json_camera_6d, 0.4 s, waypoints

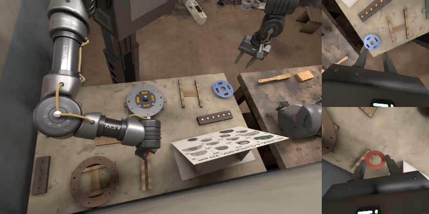R -65 195 760, -10 45 89, 49 -75 44, 56. L 381 -205 784, -9 45 89, -86 -49 16, 43. Base. Camera 878, 9 -45 -89
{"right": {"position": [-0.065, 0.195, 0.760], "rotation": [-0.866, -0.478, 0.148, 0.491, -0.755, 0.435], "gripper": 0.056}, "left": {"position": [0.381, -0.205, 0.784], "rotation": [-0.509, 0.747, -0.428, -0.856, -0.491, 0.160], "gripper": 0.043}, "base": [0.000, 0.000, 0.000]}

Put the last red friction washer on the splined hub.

{"right": {"position": [-0.069, 0.124, 0.796], "rotation": [-0.992, -0.118, -0.046, 0.085, -0.888, 0.452], "gripper": 0.046}, "left": {"position": [0.382, -0.205, 0.784], "rotation": [-0.509, 0.746, -0.428, -0.856, -0.490, 0.164], "gripper": 0.043}, "base": [0.000, 0.000, 0.001]}
